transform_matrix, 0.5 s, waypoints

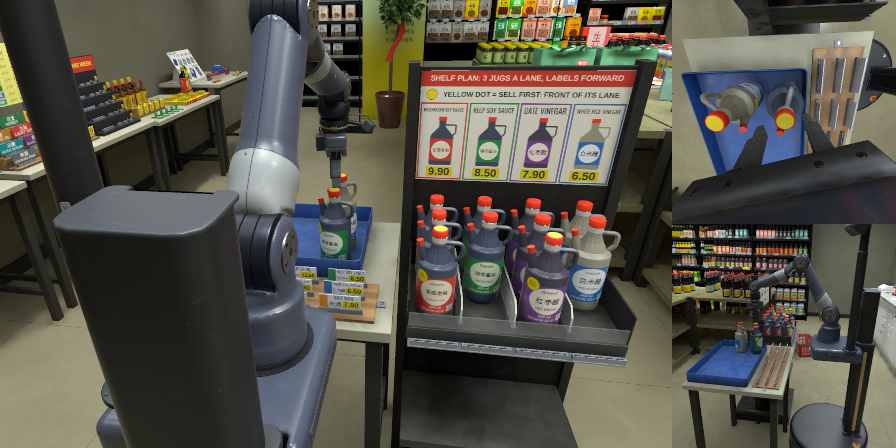R 561 -37 257, 0 0 -100, -97 -25 0, 52. Base. Camera -480 -220 642, 89 16 -44, 16 -99 -2
matrix: 0.253 -0.967 0.003 0.561 -0.967 -0.253 0.003 -0.037 -0.003 -0.004 -1.000 0.257; gripper: 0.052
base: 0.000 0.000 0.000

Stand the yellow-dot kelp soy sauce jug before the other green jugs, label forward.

matrix: 0.253 -0.967 -0.010 0.561 -0.967 -0.253 0.003 -0.037 -0.005 0.009 -1.000 0.217
